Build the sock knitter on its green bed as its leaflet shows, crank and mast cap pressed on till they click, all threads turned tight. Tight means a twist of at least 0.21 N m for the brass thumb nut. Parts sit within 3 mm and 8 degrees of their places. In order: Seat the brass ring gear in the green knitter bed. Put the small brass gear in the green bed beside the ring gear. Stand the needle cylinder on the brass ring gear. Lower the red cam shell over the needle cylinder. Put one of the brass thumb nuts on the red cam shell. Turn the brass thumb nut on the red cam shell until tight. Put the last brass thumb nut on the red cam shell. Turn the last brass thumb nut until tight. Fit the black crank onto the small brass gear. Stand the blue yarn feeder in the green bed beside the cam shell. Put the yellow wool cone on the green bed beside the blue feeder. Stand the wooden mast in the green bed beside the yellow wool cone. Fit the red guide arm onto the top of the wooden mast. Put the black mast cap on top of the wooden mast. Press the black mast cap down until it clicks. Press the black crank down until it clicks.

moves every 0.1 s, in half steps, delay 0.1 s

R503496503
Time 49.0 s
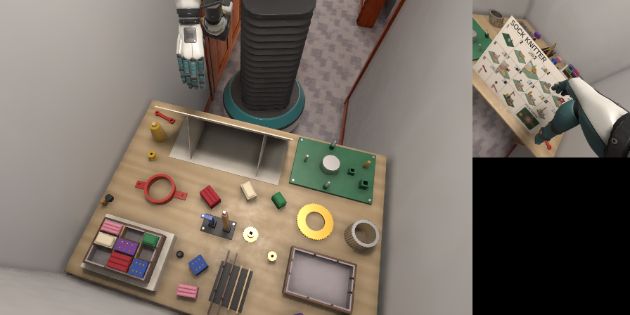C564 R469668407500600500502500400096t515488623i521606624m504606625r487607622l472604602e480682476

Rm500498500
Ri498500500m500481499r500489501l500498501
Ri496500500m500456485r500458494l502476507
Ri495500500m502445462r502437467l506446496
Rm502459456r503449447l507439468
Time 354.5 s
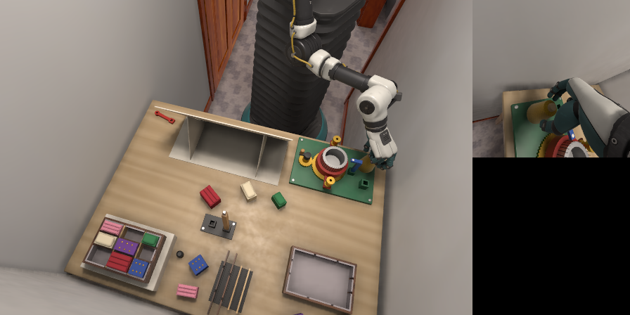C564 R613714354500600499555499416051t515513625i524580625m506580625r490540566l479539559e555677440

R500456502
R500464502
R500476502
R500486502
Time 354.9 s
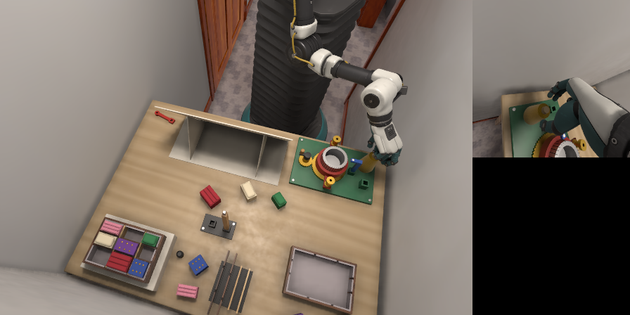C564 R613706354500600499555499416051t515513625i524580625m506580625r490540566l479539559e555676439

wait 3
Ri500502500
Rt500494501i498508501m499489495
Rt500485501i495517501m499474480
Rt500478499i494521499m499467462
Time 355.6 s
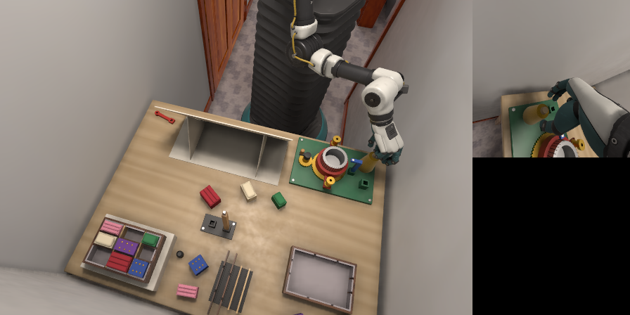C564 R613706354500600499555499416054t515510625i523585626m506573622r490540566l479539559e555676438

Rt500481497i494517497m500478458
Ri498509497m500490472
Ri497503499m501498487
Rm501499495
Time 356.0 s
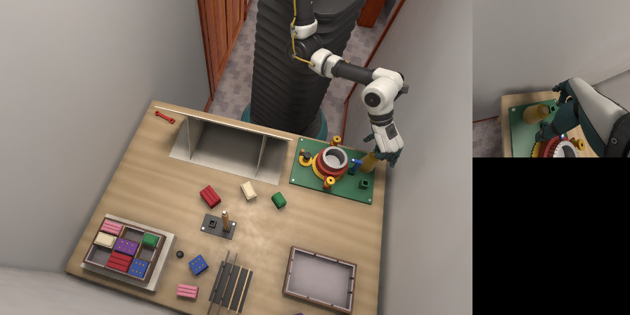C564 R613706354500600499555499416069t515490623i517604625m505545579r490540566l479539559e555676438

Rt500499500
hold
hold
hold
hold
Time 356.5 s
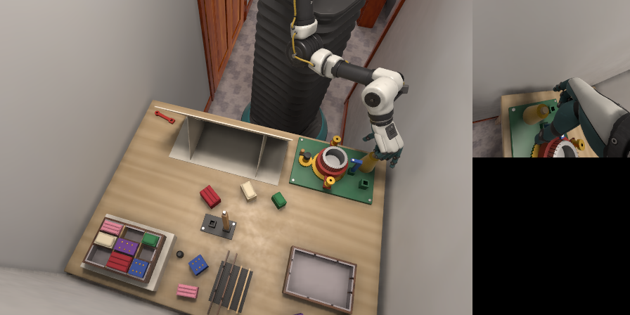C564 R613706354500600499555499416072t515488623i515606624m506544574r490540566l479539559e555676438

hold
R489490491500502500500t500505502i500495502
R473484477498506500500t500510502i500490502
R453476459498510502500t500509502i500492502r500500499
R437472447500514504500t500504500i500495500
R426468438500516504500t500507500i500497500
